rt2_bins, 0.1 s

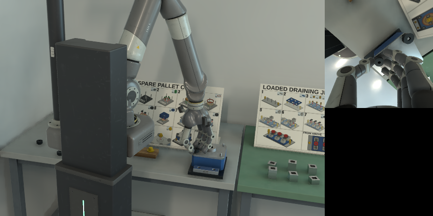R 341 -188 850, 8 -4 -100, 86 -50 9, 23, tips 0 -23 175, 30 20 177, 0 23 178, -30 20 177. Base. Camera -1125 -732 1575, 85 41 -34, 44 -90 3

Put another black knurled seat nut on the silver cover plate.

0 128 128 128 129 129 88 241 128 128 128 128 127 128 128 128 128 128 128 128 128 128 128
